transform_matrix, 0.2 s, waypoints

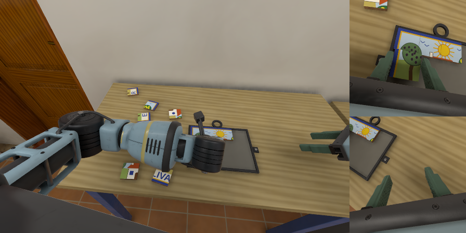R 540 -323 107, 41 51 -76, 77 -64 -1, 64. L 512 11 43, 68 10 -72, 15 -99 0, 54. Base. Head 14 47. Camera 168 19 520, 66 16 -73, 24 -97 0
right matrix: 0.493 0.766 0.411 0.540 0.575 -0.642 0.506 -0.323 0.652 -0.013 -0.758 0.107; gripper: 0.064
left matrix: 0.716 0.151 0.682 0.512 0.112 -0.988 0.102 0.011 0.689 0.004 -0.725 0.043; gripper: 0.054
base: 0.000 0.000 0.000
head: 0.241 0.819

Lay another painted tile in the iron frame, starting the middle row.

right matrix: 0.493 0.766 0.412 0.540 0.575 -0.642 0.507 -0.323 0.653 -0.013 -0.758 0.107
left matrix: 0.716 0.147 0.683 0.513 0.112 -0.989 0.096 0.012 0.689 0.008 -0.724 0.036; gripper: 0.044
